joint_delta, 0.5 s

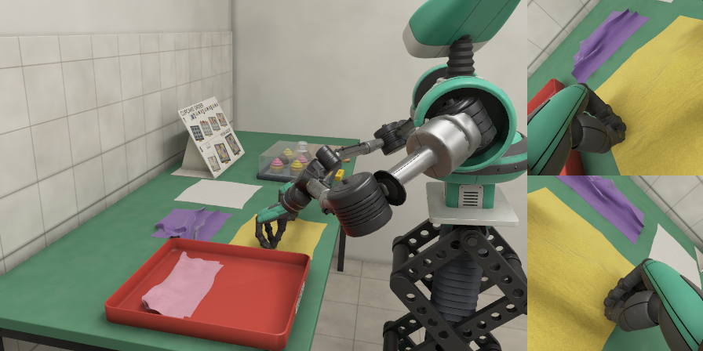R joints 42 44 -65 116 18 -71 63, 461 -99 17, 2 1 -100, 100 9 2, 0, tips 14 37 124, 22 48 125, 4 49 125, -12 47 121, -27 83 109. L joints 61 48 -86 115 24 -64 72, 466 98 17, 2 -2 -100, -99 14 -2, 0, tips 14 -39 125, 21 -47 125, 4 -51 125, -13 -47 122, -28 -49 110. Torso joints 278. Base. Camera 165 1239 585, 26 -92 -30, -96 -28 2

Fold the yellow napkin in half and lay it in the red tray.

R510503510512517484493503t501497500i500512501m500508500r500515502l499481500 L511505510512519489489502t501504500i501488501m500492500r500487501l499488500 B500500500
